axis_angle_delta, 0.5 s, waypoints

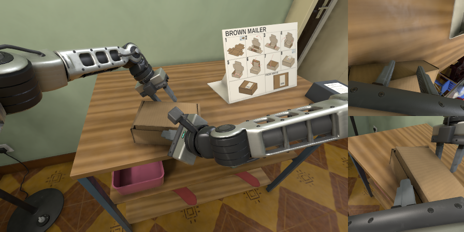R 413 21 74, 59 58 -56, 80 -37 47, 0. L 590 24 63, 0 -55 -84, -12 -83 54, 50. Base. Head 0 42. Camera 124 0 409, 74 0 -67, 0 -100 0

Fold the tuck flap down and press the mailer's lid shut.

right position: 1.1 -0.1 0.3; rotation: 0.44 0.31 0.84 0.3
left position: 0.0 0.0 0.0
base: 0.0 0.0 0.0
